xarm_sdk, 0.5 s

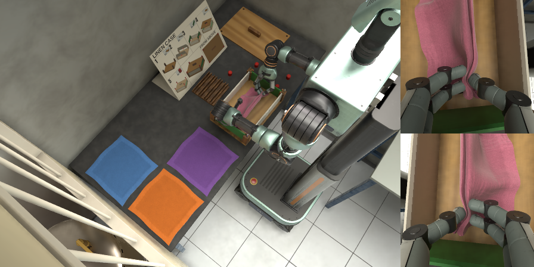R 345 -98 883, -18 45 -88, 98 8 -16, 3, tips 0 -10 143, 12 10 144, -12 10 144. L 345 84 884, -18 -45 -88, -98 8 16, 1, tips 0 10 143, 12 -9 145, -12 -9 145. Base. Camera 39 710 2368, 25 -28 -93, -78 -63 -2
right.set_servo_cartesian([345.2, -98.1, 883.5, -169.7, -26.9, 89.8])
right.set_gripper_position(20)
right.move_thumb(0.0, -10.3, 143.3)
right.move_index(11.5, 9.7, 144.3)
right.move_middle(-11.5, 9.8, 144.2)
left.set_servo_cartesian([345.1, 83.8, 883.7, 169.9, -27.0, -90.1])
left.set_gripper_position(8)
left.move_thumb(0.0, 9.6, 143.5)
left.move_index(11.5, -8.8, 145.0)
left.move_middle(-11.5, -8.5, 144.8)
base.move(0.0, 0.0, 0.0)

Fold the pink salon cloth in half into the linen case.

right.set_servo_cartesian([329.6, -97.5, 865.0, -167.2, -26.6, 89.7])
right.set_gripper_position(0)
right.move_thumb(0.0, 9.9, 132.0)
right.move_index(11.5, -4.9, 137.9)
right.move_middle(-11.5, -4.3, 138.1)
left.set_servo_cartesian([329.4, 84.4, 865.2, 167.5, -26.5, -90.1])
left.set_gripper_position(0)
left.move_thumb(0.0, -10.6, 132.2)
left.move_index(11.5, 6.4, 137.0)
left.move_middle(-11.5, 7.1, 137.8)
base.move(0.0, 0.1, 0.0)
